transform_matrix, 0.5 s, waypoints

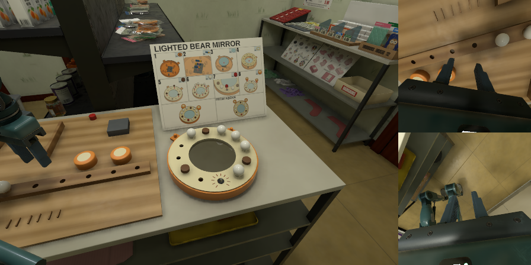R 316 -315 157, 0 0 -100, -6 -100 0, 30. L 305 503 99, 1 -1 -100, -4 100 -1, 44. Base. Head 17 39. Camera 111 25 448, 74 23 -63, 30 -96 0
right matrix: 0.998 -0.065 -0.004 0.316 -0.065 -0.998 -0.003 -0.315 -0.004 0.003 -1.000 0.157; gripper: 0.030
left matrix: -0.999 -0.040 0.009 0.305 -0.040 0.999 -0.006 0.503 -0.009 -0.007 -1.000 0.099; gripper: 0.044
base: 0.000 0.000 0.000
head: 0.301 0.682

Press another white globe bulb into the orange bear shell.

right matrix: 0.998 -0.065 -0.004 0.316 -0.065 -0.998 -0.003 -0.316 -0.004 0.003 -1.000 0.157
left matrix: -0.865 -0.502 0.004 0.244 -0.502 0.865 0.001 0.577 -0.004 -0.001 -1.000 0.083
head: 0.299 0.682
